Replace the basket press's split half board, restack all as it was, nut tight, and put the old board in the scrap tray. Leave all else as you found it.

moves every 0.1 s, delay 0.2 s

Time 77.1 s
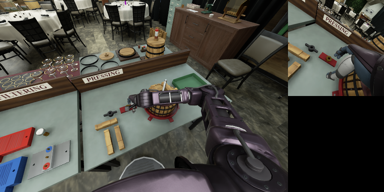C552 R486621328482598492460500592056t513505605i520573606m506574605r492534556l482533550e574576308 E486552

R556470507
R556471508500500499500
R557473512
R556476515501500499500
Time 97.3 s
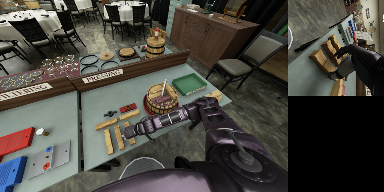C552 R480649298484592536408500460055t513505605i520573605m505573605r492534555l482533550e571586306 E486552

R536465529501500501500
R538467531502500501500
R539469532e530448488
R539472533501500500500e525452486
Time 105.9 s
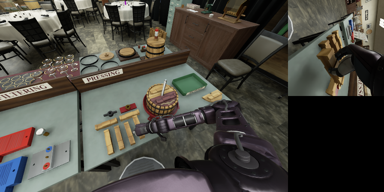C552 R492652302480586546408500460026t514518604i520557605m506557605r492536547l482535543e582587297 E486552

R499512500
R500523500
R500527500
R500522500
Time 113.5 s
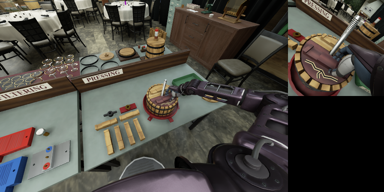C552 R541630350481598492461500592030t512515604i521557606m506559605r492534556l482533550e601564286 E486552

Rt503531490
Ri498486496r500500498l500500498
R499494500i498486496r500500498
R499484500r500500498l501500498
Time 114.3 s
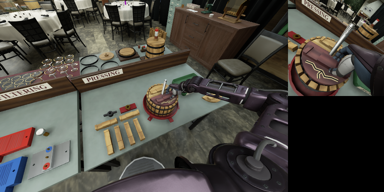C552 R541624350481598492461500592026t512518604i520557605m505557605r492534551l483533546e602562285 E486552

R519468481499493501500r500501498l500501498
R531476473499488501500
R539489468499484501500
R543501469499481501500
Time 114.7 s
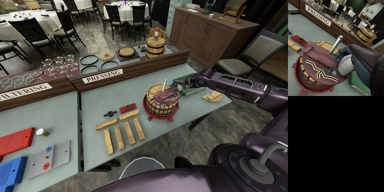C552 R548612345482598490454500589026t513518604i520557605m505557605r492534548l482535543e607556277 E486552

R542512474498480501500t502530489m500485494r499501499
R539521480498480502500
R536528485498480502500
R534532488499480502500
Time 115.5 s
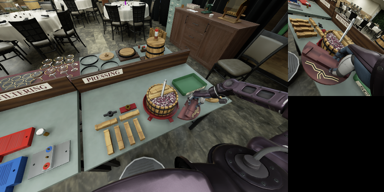C552 R575626331485597479418500557026t512518604i520557605m506557605r491535547l482535543e610553269 E486552

R530537493500489500500
R524529493
R515518495
R507508497
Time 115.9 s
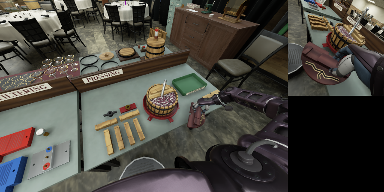C552 R588641327488596476409499542026t512518604i520557605m506557605r491535547l482535543e606561277 E486552

hold
hold
Rt504529489m499484493r500501500
hold
B504495498
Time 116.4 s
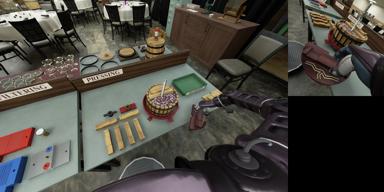C552 R591645326489596476409500541026t512518604i520557605m506557605r491535547l482535543e605564278 E486552

B510486493
B518475488
B524466483
B530458479
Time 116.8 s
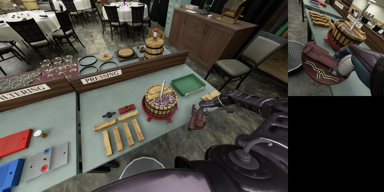C551 R592644327489597476409500541026t512518604i520557605m506557605r491536547l482535543e606564280 E486552

B534451476
B537447474
B539444473
B539444472
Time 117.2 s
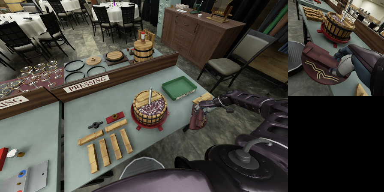C552 R592645327489596476409500541026t512518604i520557605m506557605r491536547l482535543e605564279 E486552

B538446473
B536449475
B532454478
B527462481
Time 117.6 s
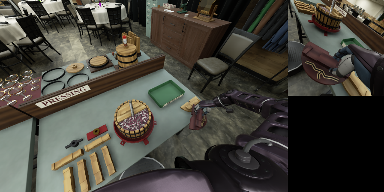C552 R591645326489596476409500541026t512518604i520557605m506557605r491536547l482535543e605564278 E486552

B521471485
B514481490
B506490495
hold
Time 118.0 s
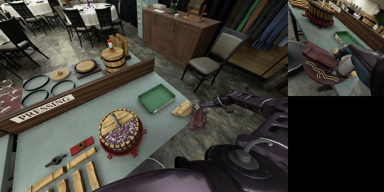C552 R591645326489596476409500541026t512518604i520557605m506557605r491536547l482535543e604564277 E486552

hold
hold
hold
hold
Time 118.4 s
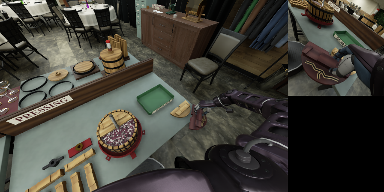C552 R591645327489596476409500541026t512518604i520557605m506557605r491536547l482535543e606564279 E486552

hold
R499498499
hold
hold
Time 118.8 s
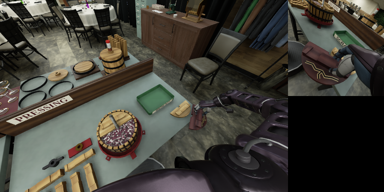C552 R591645326489596476409500541026t512518604i520557605m506557605r491536547l482535543e605564278 E486552

hold
R486500498
R472501497
R455503496
R446504495
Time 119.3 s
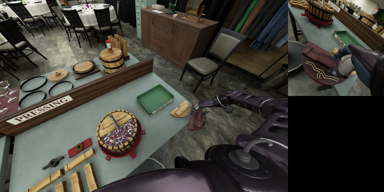C552 R587645326489596476409500541026t512518604i520557605m506557605r491536547l482535543e605563278 E486552

R440504495499500500500
R440504495t504529490m498483492
R438505495
R439505495
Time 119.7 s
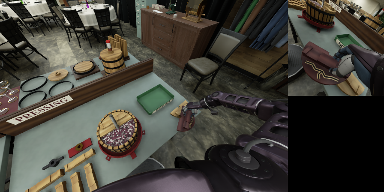C552 R566647325489596475409500541026t513518604i520557605m506557605r491536547l482535543e605564278 E486552

R439506495499501500500m499484493e489508517
R442507495
R452507496
R464505497500500501500
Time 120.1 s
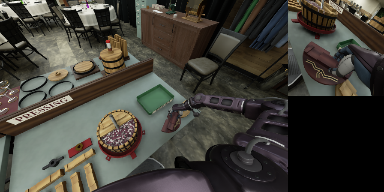C552 R544650323489596475409501542026t514518604i519557605m504556605r491536547l482535543e601567284 E486552

R480502498t501529490i499486495m500485494
hold
hold
hold
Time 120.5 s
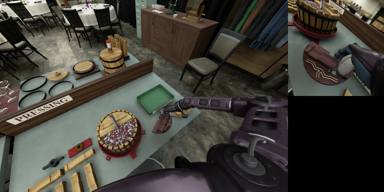C552 R535651322488596475409500542026t513518604i520557605m504556605r491536547l482535543e598570288 E486552

R500511498
R500523497
R499527497
R499521498
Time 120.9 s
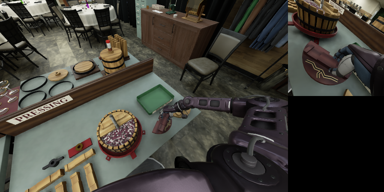C552 R535655322488596474409500542026t513518604i520557605m504556605r491536547l482535543e597572288 E486552

R499516498
R500512499t501529490i499487496
R499507499
hold
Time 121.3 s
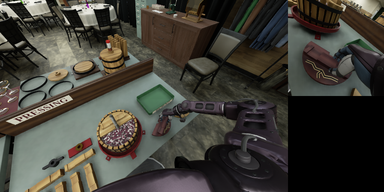C552 R535663321488596475409500542026t513518604i520557605m504556605r491536547l482535543e595577289 E486552

hold
R499499500500500499500
hold
hold
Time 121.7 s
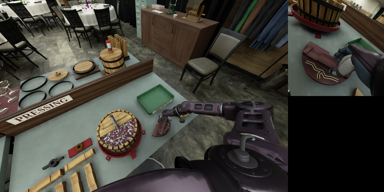C552 R535664321489596475409500542026t512518604i521557605m504556605r491536547l482535543e595577289 E486552

hold
R499499499501500500500t500515496i499493498m500492497
R499498499502500500500t501500500i500499500m500499500
Rt500498500i500502500m500502500
Rt500497500i500505500m500504500
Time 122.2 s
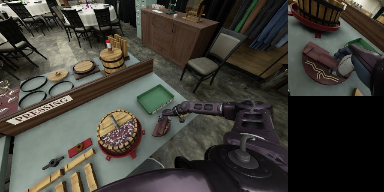C552 R535664321489596475409501542026t512518604i521557605m504556605r491536547l482535543e595577289 E486552

Rt500492500i500511500m500511500r500500501l500500501
Rt501491500i500512500m500512500r500500503l501498502
Rt501494500i500508500m501509500r500499503l500498504
Rt501500500i499503500m501503500r500498505l500499503
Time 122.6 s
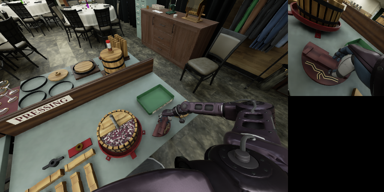C552 R535663321489597476409500542040t512511604i521564605m504564605r491536548l482535543e595577289 E486552

R500489499499500500500t500497500i499505500m501505500r500499503l500499503
R500476500m500504500r500500503l501500504
R507465505499502500500t500497500r500500502e512477495
R517462511500505500500i500501500l500500501e514474492
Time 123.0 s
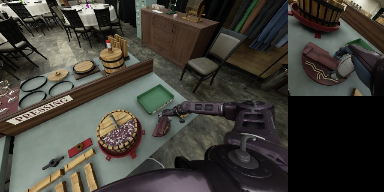C552 R535662321489596476409500542050t513508604i520570605m505570605r492534552l482533547e596576289 E486552

R531466519500509499500r500500501l500500501
R542472526501513499500r500500501
R550481532502516498500
R553488534503518498500
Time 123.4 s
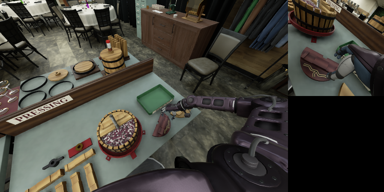C552 R543648326488596477413501549056t513505604i520574605m505573605r492534554l482533549e602566284 E486552

R553498534502518498500r500499501
R552506534502518499500
R550517533502516499500
R546525530503513498500
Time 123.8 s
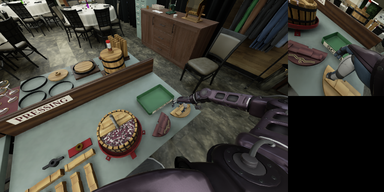C552 R562645339485597482426501567056t513505604i520574605m505573605r492534555l482533550e604565282 E486552

R533530522502508498500
R519530513
R507521505
R501510501
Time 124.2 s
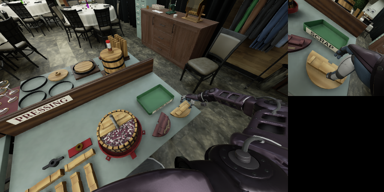C552 R578654350483598487437500578056t513505604i520574605m505573605r492534556l482533550e598573286 E486552

hold
hold
hold
hold
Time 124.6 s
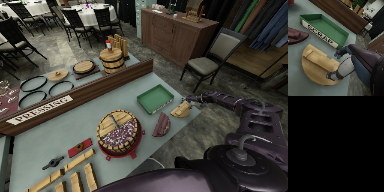C552 R579658351484598487437500578056t513505604i520574605m505573605r492534556l482533550e597576287 E486552

R500511500500501500500t500505500i500495500m500495500e494514500
R500522500e487525501
R500521499t500505500i500495500m500495500
Rt500505500i500495500m500495500
Rt500505500i500495500m500495500
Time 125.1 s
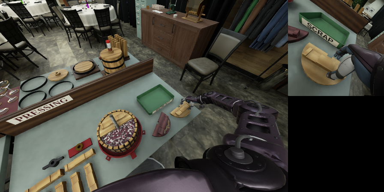C552 R579663351484598487438500578048t513509604i520569605m505569605r492534556l482533550e594582287 E486552

Ri500495500m500495500
Rt500504500i500495500m500495500
Rt500504500i500495500m500495500
Rt500504500i500495500m500495500
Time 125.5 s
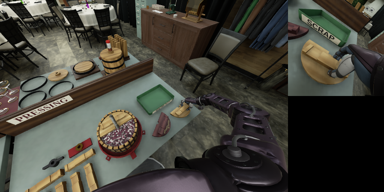C552 R580664351484598487438500578038t513513604i520564605m505564605r492534556l482533550e594582287 E486552

Rt500504500i500495500m500495500
Rt500501500i500495500m500495500
Rt500501500i500499500m500499500
Rt501513498i500495499m500495498r500500499l500500499
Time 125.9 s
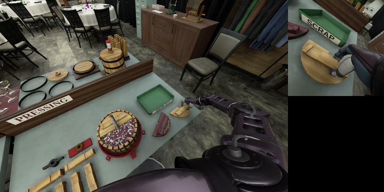C552 R580664351484598487438500578029t513516605i520558606m505558606r492534556l482533550e594582287 E486552

Rt502525493i499491497m500491496r500500497l500500498
Rt503531489i498486495m500487494l501500498
Rl501500498
R499499499t503529489i498484495m499484494r500500498l501501498
R499492499r500500498
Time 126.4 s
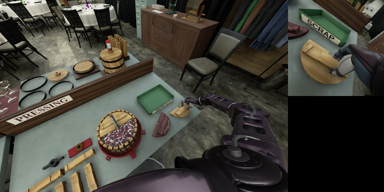C552 R580664351484598487438500578026t513519604i519558605m506558605r492533553l482533548e594582287 E486552

R500478499r500500498l500500498
R506462499
R516450499r500500498l500500498
R527446499
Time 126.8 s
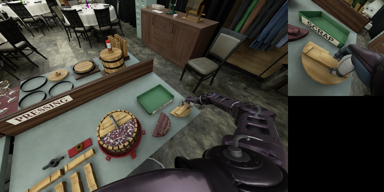C552 R580658350484598487438500578026t513519604i520558605m505557605r492533551l482533546e597577285 E486552

R536448499
R537456498t502529489r500501498l500501498
R531466498
R520479498
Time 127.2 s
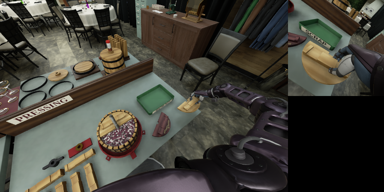C552 R593639350484598487438500578026t513519604i519557605m505557605r492534549l482534544e603567281 E486552

R509489499
Rr500501499l500501500
hold
hold
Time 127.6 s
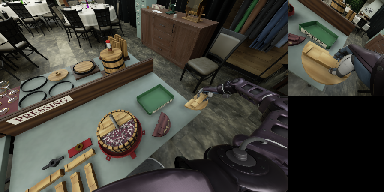C552 R598634350484598487438500578026t513519604i519557605m505557605r492534548l482535543e604565281 E486552

B498502501
B494509504
B488519508
B481529512
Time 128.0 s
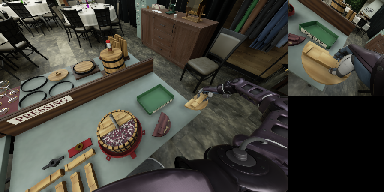C552 R598634350484598487438500578026t513519604i519557605m505557605r492535547l482535543e604565280 E486552

B474538516
B469545519
B465551522
B462554523
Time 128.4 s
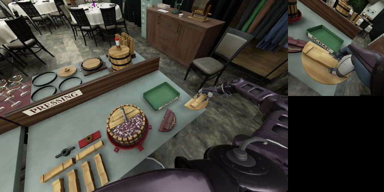C552 R598634350484598487438500578026t513519604i519557605m505557605r492535547l482535543e604565280 E486552

B461556524
B461556524
B462555524
B464551522
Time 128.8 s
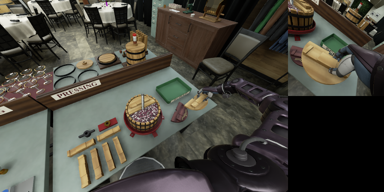C552 R598634350484598487438500578026t513519604i519557605m505557605r492535547l482535543e607565282 E486552

B468545520
B474537516
B480530513
B487521508
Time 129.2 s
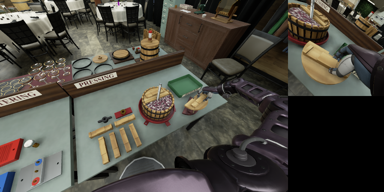C551 R599633350484598487438500578026t513519604i519557605m505557605r492535547l482535543e607565283 E486552

B493510504
hold
hold
hold
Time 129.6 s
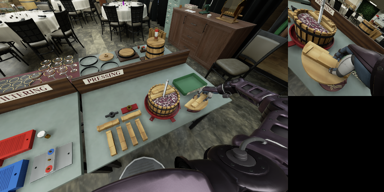C552 R599634350484598487438500578026t513519604i519557605m505557605r492535547l482535543e605565281 E486552

hold
hold
hold
hold
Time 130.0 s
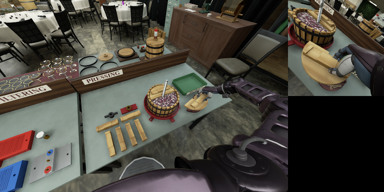C552 R598634350484598487438500578026t513519604i519557605m505557605r492535547l482535543e604565281 E486552

hold
hold
hold
R493486495
R486473491500502500500
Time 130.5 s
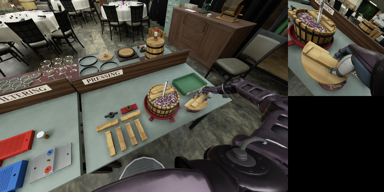C552 R598634350484598487438500578026t513519604i519557605m505557605r492535547l482535543e604565281 E486552

R477458486500504501500
R469453484499505501500
R460453486499507502500
R452460490499508502500
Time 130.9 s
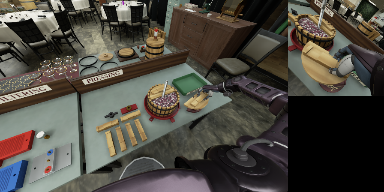C552 R592624347483598488440500580026t513519604i519557605m505557605r492535547l482535543e609555272 E486552

R444472495498509503500
R439484500498509503500
R437497504498508503500
R437506507499508502500
